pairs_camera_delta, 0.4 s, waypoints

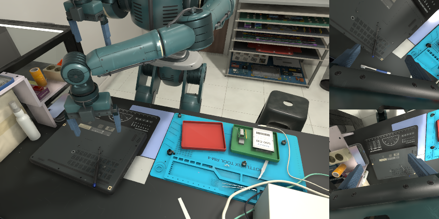R -244 -237 706, 3 74 67, 94 21 -28, 110. L -198 59 617, 3 74 67, 99 -9 6, 110. Base. Camera 625, -3 -74 -67

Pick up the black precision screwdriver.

R: position x=+0 y=-2 z=+1 rotation rx=-0.1 ry=+0.0 rz=+0.0 | L: position x=+1 y=-2 z=+0 rotation rx=-0.1 ry=+0.0 rz=+0.0 | base forward=+49 left=-3 turn_left=+0.3
